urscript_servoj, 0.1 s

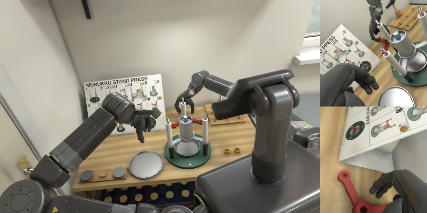R joints 91 15 -72 40 85 -66 -22, 704 -117 67, -9 -8 -99, 72 68 -12, 56, tips 15 11 124, 23 82 125, 6 82 125, -10 40 66, -21 40 59. L joints 125 62 -88 123 97 -72 29, 426 182 257, 0 0 -100, -82 57 0, 44, tips 15 -17 124, 23 -76 125, 6 -76 125, -10 -40 66, -22 -39 59. Torso joints 200. Base. Camera -173 287 794, 78 -23 -58, -36 -93 -11
servoj([1.5798, 0.2569, -1.2636, 0.6973, 1.4760, -1.1548, -0.3830]) # right
rq_move(107) # right
set_thumb([0.015, 0.011, 0.124]) # right
set_index([0.023, 0.082, 0.125]) # right
set_middle([0.006, 0.082, 0.125]) # right
set_ring([-0.010, 0.040, 0.066]) # right
set_little([-0.021, 0.040, 0.059]) # right
servoj([2.1837, 1.0894, -1.5421, 2.1432, 1.6915, -1.2557, 0.5143]) # left
rq_move(138) # left
set_thumb([0.015, -0.017, 0.124]) # left
set_index([0.023, -0.076, 0.125]) # left
set_middle([0.006, -0.076, 0.125]) # left
set_ring([-0.010, -0.040, 0.066]) # left
set_little([-0.022, -0.039, 0.059]) # left
set_torso([0.200])
set_base([0.000, 0.000, 0.0000])

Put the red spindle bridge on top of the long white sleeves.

servoj([1.5809, 0.2358, -1.2602, 0.6545, 1.4767, -1.1475, -0.4094]) # right
set_ring([-0.010, 0.040, 0.065]) # right
set_little([-0.022, 0.040, 0.058]) # right
rq_move(137) # left
set_index([0.023, -0.077, 0.125]) # left
set_middle([0.006, -0.077, 0.125]) # left
